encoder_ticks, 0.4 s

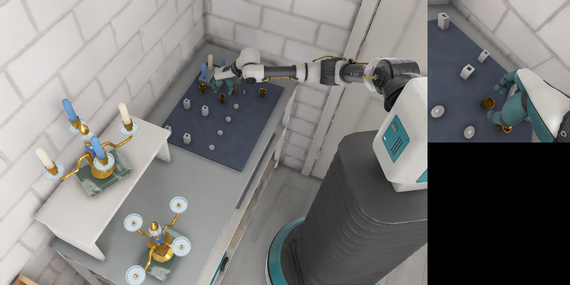R joints 5 49 79 35 -53 24, 448 -592 83, 0 1 -100, 89 -45 0, 44, tips 15 17 124, 23 76 126, 6 76 126, -10 40 66, -21 39 60. Torso joints 458. Base. Camera 611 510 1272, -6 -57 -82, -99 12 -1
2104,2607,2951,2448,1445,2316,44,15,17,124,23,76,126,6,76,126,-10,40,66,-21,39,60,458,0,0,2048

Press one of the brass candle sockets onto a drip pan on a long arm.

2108,2594,2932,2439,1459,2303,44,15,18,124,24,76,126,6,76,125,-10,40,66,-21,39,59,458,0,0,2048
